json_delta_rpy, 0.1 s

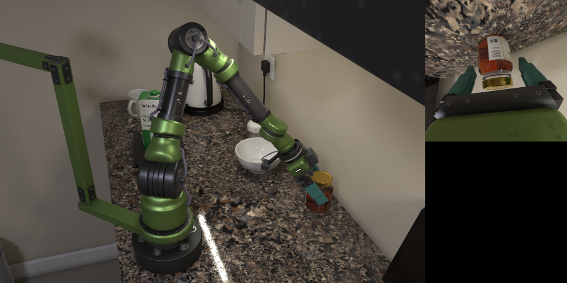R 331 -274 64, 23 -57 -79, 93 37 0, 94. Camera -599 -469 763, 74 42 -52, 49 -87 -1

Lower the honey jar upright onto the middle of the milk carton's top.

{"arm": {"position": {"x": 1.3, "y": -3.2, "z": -4.9}, "grip": 0.57}}
